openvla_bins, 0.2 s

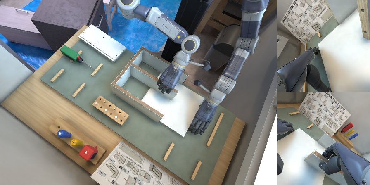R 143 -21 778, -7 35 93, -53 78 -33, 10, tips 15 35 124, 21 60 125, 4 60 125, -13 59 122, -28 59 109. L 305 131 845, 2 41 91, 52 -78 34, 96, tips 15 37 106, 21 -130 107, 4 -131 109, -13 -131 105, -31 -125 83. Base. Camera 840, 7 -35 -93

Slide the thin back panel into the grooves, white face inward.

128 128 128 128 128 128 0 128 128 128 128 128 128 128 128 128 128 128 128 128 128 128 122 125 128 129 127 129 255 128 128 128 128 128 128 128 128 128 128 128 128 128 128 128 128 128 128
